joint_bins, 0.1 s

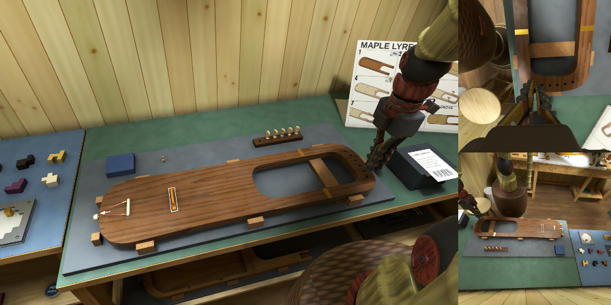R joints 27 -3 35 115 0 33 -120, 391 -178 109, 0 0 -100, 100 5 0, 4. Torso joints 254. Camera -37 298 622, 72 -14 -68, -19 -98 0

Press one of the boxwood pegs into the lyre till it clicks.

128 129 129 128 128 127 128 0 128
